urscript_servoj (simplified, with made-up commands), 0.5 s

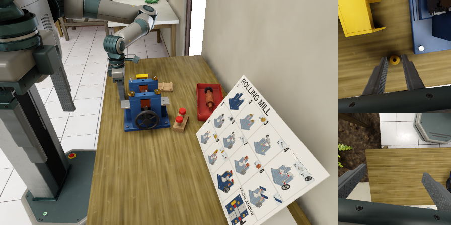R joints 12 110 6 125 -63 93 -146, 368 -477 1139, 0 0 -100, 0 100 0, 128. L joints 75 28 -100 138 68 -89 -59, 356 85 826, 0 0 -100, 15 -99 0, 33. Torso joints 697. Base. Camera 593 -789 1424, -1 79 -62, 100 2 0
right: servoj([0.2027, 1.9220, 0.1076, 2.1734, -1.1064, 1.6248, -2.5445])
right: rq_move(0)
left: servoj([1.3085, 0.4825, -1.7439, 2.4084, 1.1942, -1.5519, -1.0365])
left: rq_move(190)
set_torso([0.697])
set_base([0.000, 0.000, 0.0000])

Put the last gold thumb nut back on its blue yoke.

left: servoj([1.2879, 0.4840, -1.7601, 2.3960, 1.1625, -1.5447, -1.0398])
set_base([0.000, 0.000, 0.0002])
